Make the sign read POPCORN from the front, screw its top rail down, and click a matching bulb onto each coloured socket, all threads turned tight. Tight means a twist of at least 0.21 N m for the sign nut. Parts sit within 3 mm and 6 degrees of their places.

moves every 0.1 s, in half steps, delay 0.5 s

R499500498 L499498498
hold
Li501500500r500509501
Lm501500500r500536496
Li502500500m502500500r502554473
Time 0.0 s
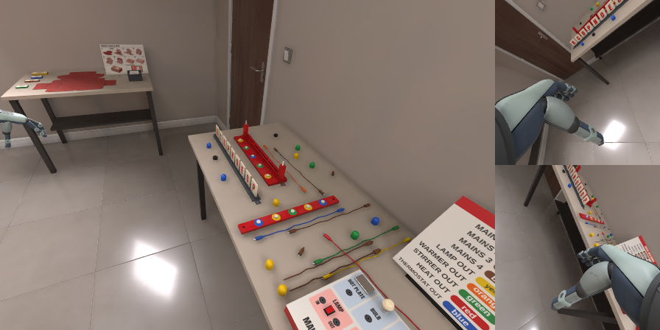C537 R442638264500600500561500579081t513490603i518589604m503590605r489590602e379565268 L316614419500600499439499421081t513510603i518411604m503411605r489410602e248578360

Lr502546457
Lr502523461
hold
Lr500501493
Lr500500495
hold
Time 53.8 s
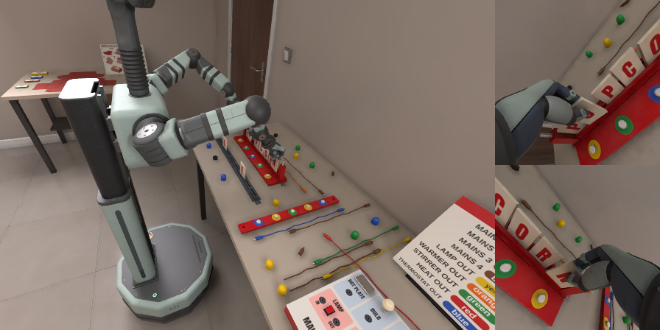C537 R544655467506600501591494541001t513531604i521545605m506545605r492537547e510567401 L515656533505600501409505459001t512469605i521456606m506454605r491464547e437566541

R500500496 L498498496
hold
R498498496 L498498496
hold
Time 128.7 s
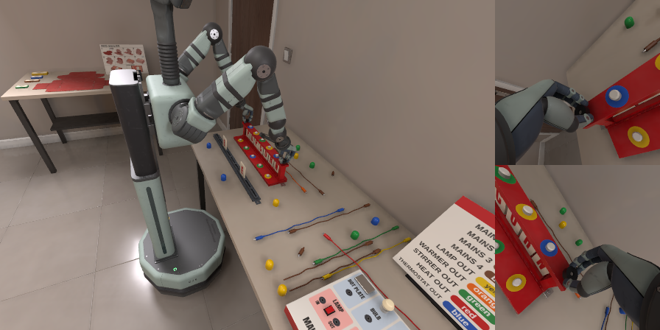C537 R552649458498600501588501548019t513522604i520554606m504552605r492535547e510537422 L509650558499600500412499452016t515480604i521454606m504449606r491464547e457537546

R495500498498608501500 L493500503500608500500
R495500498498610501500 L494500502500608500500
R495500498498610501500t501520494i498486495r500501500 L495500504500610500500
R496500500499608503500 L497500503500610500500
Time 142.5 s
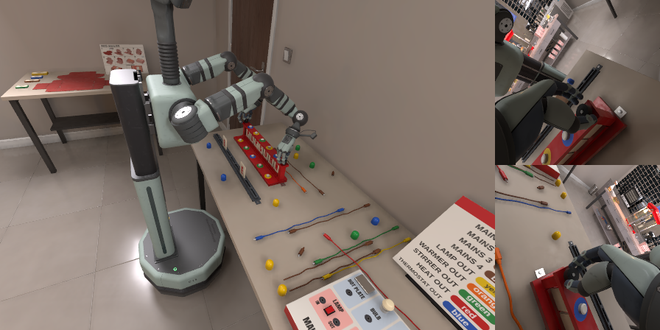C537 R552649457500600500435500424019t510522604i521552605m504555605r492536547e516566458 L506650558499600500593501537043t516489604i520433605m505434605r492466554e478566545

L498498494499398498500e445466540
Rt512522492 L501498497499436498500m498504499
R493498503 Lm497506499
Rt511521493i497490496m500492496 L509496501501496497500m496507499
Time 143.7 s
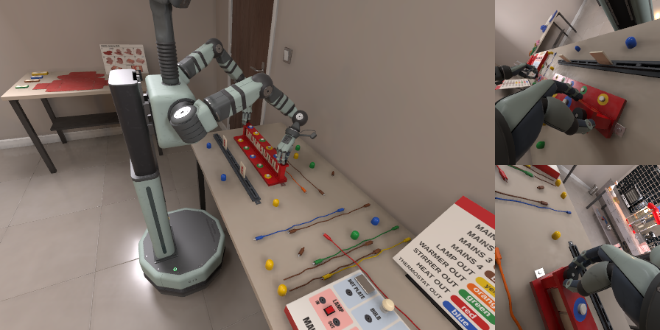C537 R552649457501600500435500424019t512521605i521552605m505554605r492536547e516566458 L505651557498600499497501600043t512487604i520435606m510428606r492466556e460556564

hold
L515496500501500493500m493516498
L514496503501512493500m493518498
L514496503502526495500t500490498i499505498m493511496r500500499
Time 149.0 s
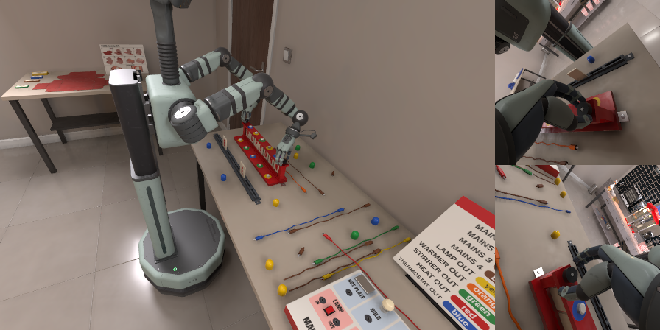C537 R552649458499600501434500425052t513507604i520571605m505572605r492534555e516566458 L507650558499600499559501581022t512480604i520445605m505445605r492466555e470564558

L497498497500528500500r500500498
L495498498500536500500t503469487i496517494m499514494r500500498
L496498500500536500500t501471488i496516494m499512495r500500498
L494498500500536500500t499473490i496515495m499510496r500500498
L494498500502536499500t497476491i497515495m500509496r500500498
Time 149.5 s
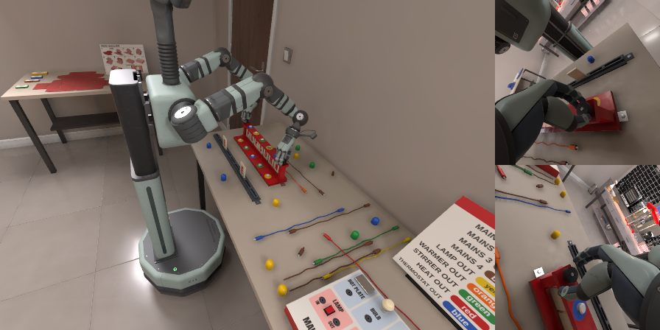C537 R552649458499600501434500425052t513507604i520571605m505572605r492534555e516566458 L508650558499600499560501580019t512477604i521446605m505446604r492466553e471565557

L494498500502538499500t495477492m501508497r500499498
L494498500501538502500t494479492i498514495m501507497
L494498500501536502500t492479492m501506497r500499499
L494498502500534500500t491480493i499514496r500499499
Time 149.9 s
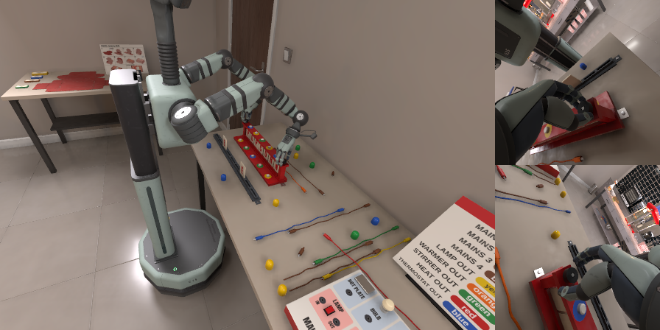C537 R552649457499600501434500425052t513507604i520571605m505572605r492534555e516566458 L508650558499600499578501562019t517477604i520445605m504448605r492466550e474566553

L494498502500522500500t489479492
Lt489477491i499515495m501507497r500499499
Lt488477491
hold
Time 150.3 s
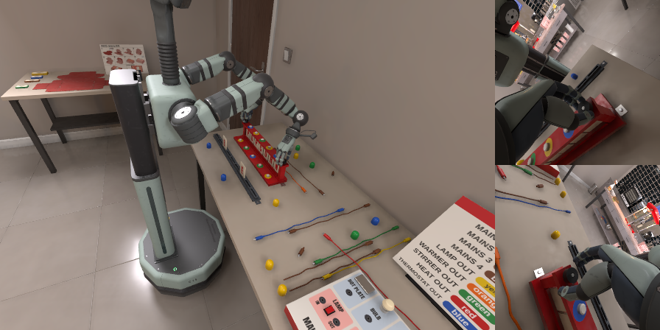C537 R552649457499600501434500425052t513507604i520571605m505572605r492534555e516566458 L508650558499600499592501540018t519477604i519444606m504449605r492465548e478567547

R496498500500492500500 Lt495483495i498511497m501505498
R497496497500454500500 Lt496494499i499504499m501502499
R497494497499412498500 L494496502t500501500i500499500m500499500
R496494500499392498500 L494496502502502499500
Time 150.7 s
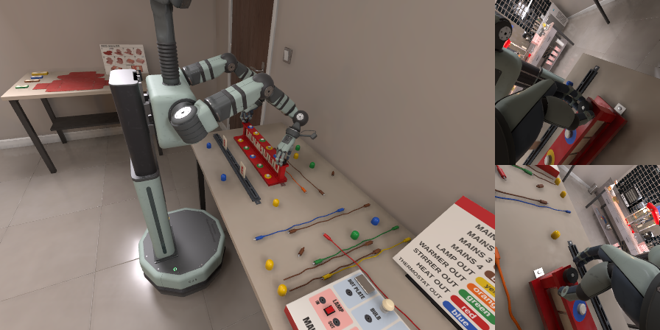C537 R552649457499600501434500425052t513507604i520571605m505572605r492534555e516566458 L508650558499600499596501529018t519477604i521445606m503449605r492464547e479568545

R497494499498390501500 Lt499501500i500499500m500499500
R499494498498388501500e459442500 Li500499500m500499500
R499494498500390500500 L497498499500494500500t500502500i500496500m500498500
R499494498500390500500 L497498497500454500500t498506500i500493500m500492500r500501503
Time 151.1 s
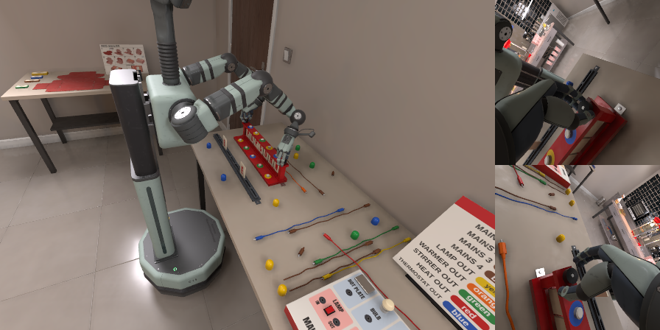C537 R552649457499600501463500407052t513507604i520571605m505572605r492534555e513560458 L508649558499600499596502528019t520478604i521444606m503448605r492464547e479567545

R501496497500390500500 L497496499500412500500t495510500i500491500m501487500r500501504
R500496500500390500500 L498494501500394500500t495511500i499490500m502486500r500501504
R501494502502390499500 L499496498499390498500t496510500i499491500m502489500r500501505
R502494499502392499500 L500496496499392498500t497505500r500501504
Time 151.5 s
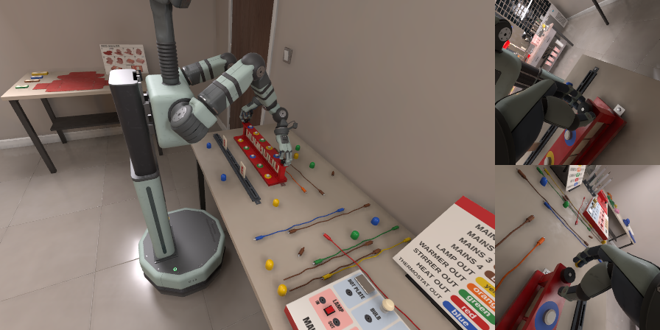C537 R552648457498600499544500410052t513507604i520571605m505572605r492534555e505547457 L507649558499600499596501530023t519480604i521443606m503445605r492464547e479567545

R500496496500398500500e512478430 L500494496500398500500r500501504
R500484496500430500500e492480464 L499494498500396500500e440456532
R502466499502468499500e478478483 L498494501500392500500
R504462494500486500500e485482474 L496496502500390500500
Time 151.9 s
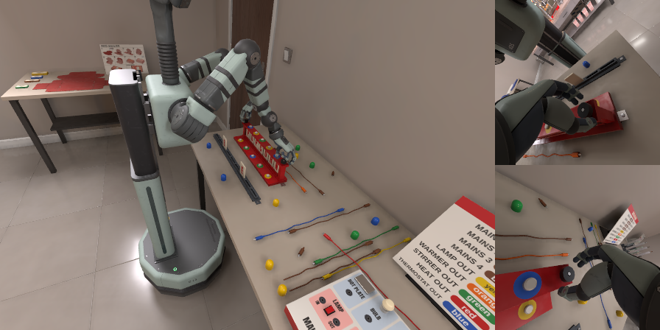C537 R552647458498600498596501472052t513507604i520571605m505572605r492534555e501537448 L507649559499600499551501586047t515491605i520432606m505431605r492465551e469563559

R512470482500486500500 L496494502500394500500
R527486465500482500500 L501478497501426497500
R538502451500476500500 L507458495502466499500
R541508448500474500500 L526462489500484500500
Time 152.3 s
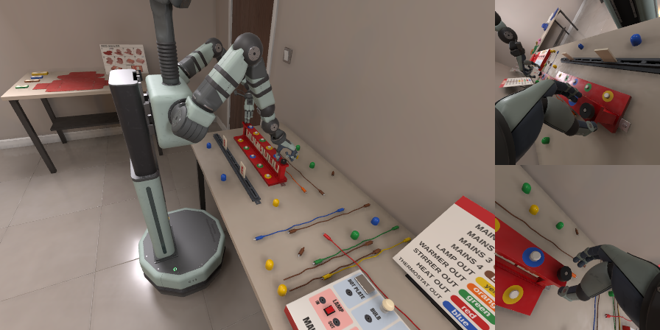C537 R552644457499600498597502523052t513507604i520571605m505572605r492534555e500532438 L508648558499600499474501597052t513493605i520429606m505429605r492466555e456553566

R541506448502472499500 L548478480500486500500
R541502448500470500500 L570494475500480500500
R542498445500472500500 L585504469500476500500
R537496450500476500500 L579504471500478500500
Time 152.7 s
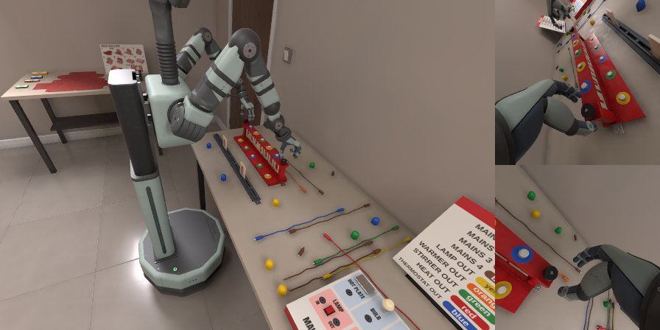C537 R557640451499600497593502536052t513507604i520571605m505572605r492534555e502531426 L508643558500600499427501569052t513493605i520429606m505429605r492466555e446543565

R532494456500482500500 L564498476502484499500
R517494473500490500500 L537496485501490497500
R502496490500496500500
L496498502
